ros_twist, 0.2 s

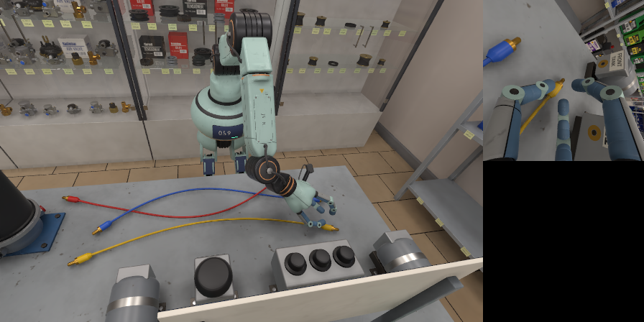R 610 214 907, 28 77 -57, 92 -4 39, 29, tips 0 -23 146, 20 11 146, -20 11 146. Base. Camera 953 -137 1480, -71 17 -68, 17 98 7

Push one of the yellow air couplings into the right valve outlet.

twist: {linear: {x: 0.019, y: 0.013, z: -0.010}, angular: {x: 0.00, y: 0.00, z: -0.02}}
gripper: {position: 0.029}
thumb: {thumb_x: 0.000, thumb_y: 0.000, thumb_z: 0.000}
index: {index_x: 0.000, index_y: 0.000, index_z: 0.000}
middle: {middle_x: 0.000, middle_y: 0.000, middle_z: 0.000}
cmd_vel: {linear: {x: 0.000, y: 0.000}, angular: {z: 0.00}}
